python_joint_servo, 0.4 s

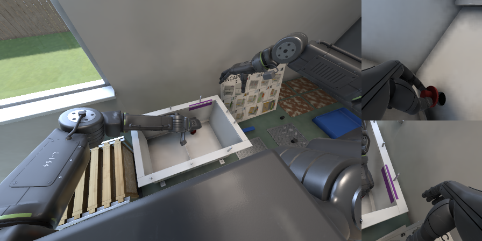R joints 124 96 -117 119 98 -61 -12, 423 -361 297, 0 0 -100, 82 57 0, 81, tips 13 -10 103, 18 89 104, 3 90 105, -11 90 102, -24 88 86. L joints 73 -1 -114 88 42 -32 22, 395 -195 60, 26 -4 -96, 1 100 -4, 4, tips 13 -29 104, 13 -52 105, 6 -38 53, -8 -35 47, -18 -35 43. Torso joints 717. Base. Head -19 57. Camera 119 -26 647, 51 -18 -84, -33 -94 0
right.servo_j([2.169, 1.672, -2.049, 2.084, 1.707, -1.064, -0.211])
right.gripper.move(0.081)
right.move_thumb(0.013, -0.010, 0.103)
right.move_index(0.018, 0.089, 0.104)
right.move_middle(0.003, 0.090, 0.105)
right.move_ring(-0.011, 0.090, 0.102)
right.move_little(-0.024, 0.088, 0.086)
left.servo_j([1.280, -0.023, -1.983, 1.532, 0.733, -0.554, 0.381])
left.gripper.move(0.004)
left.move_thumb(0.013, -0.029, 0.104)
left.move_index(0.013, -0.052, 0.105)
left.move_middle(0.006, -0.038, 0.053)
left.move_ring(-0.008, -0.035, 0.047)
left.move_little(-0.018, -0.035, 0.043)
torso.move(0.717)
base.move(0.000, 0.000, 0.000)
head.move(-0.338, 0.999)

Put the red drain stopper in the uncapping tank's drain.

left.servo_j([1.255, -0.014, -1.979, 1.525, 0.698, -0.549, 0.389])
left.gripper.move(0.000)
left.move_thumb(0.015, -0.041, 0.100)
left.move_index(0.015, -0.038, 0.101)
left.move_ring(-0.008, -0.034, 0.048)
head.move(-0.336, 0.999)
